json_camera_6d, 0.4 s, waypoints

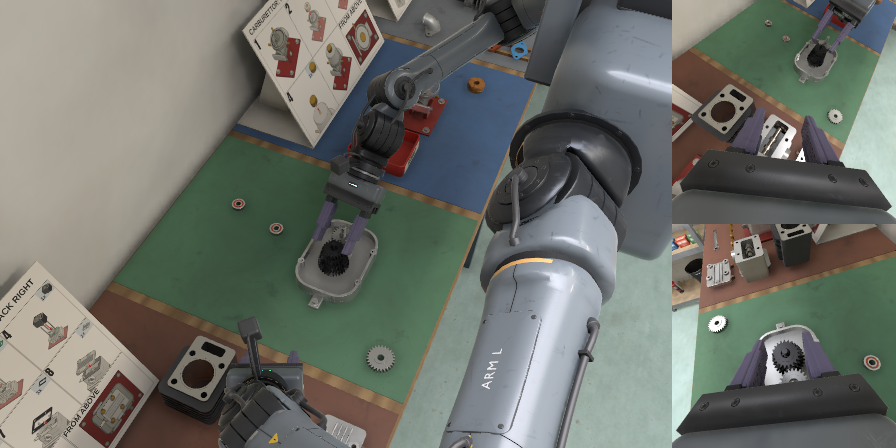R -4 30 1215, -39 91 12, -86 -41 31, 50. L -92 199 970, -2 -12 99, 100 0 2, 52. Base. Camera 1068, 1 -62 -78
{"right": {"position": [-0.004, 0.030, 1.215], "rotation": [-0.329, -0.021, -0.944, -0.858, -0.411, 0.308], "gripper": 0.050}, "left": {"position": [-0.092, 0.199, 0.970], "rotation": [0.003, -0.993, -0.121, 1.000, 0.000, 0.020], "gripper": 0.052}, "base": [0.000, 0.000, 0.000]}

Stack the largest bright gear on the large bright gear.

{"right": {"position": [0.025, 0.083, 1.170], "rotation": [-0.363, -0.020, -0.931, -0.833, -0.441, 0.334], "gripper": 0.050}, "left": {"position": [-0.093, 0.199, 0.971], "rotation": [0.003, -0.993, -0.121, 1.000, 0.000, 0.020], "gripper": 0.052}, "base": [0.000, 0.000, 0.000]}
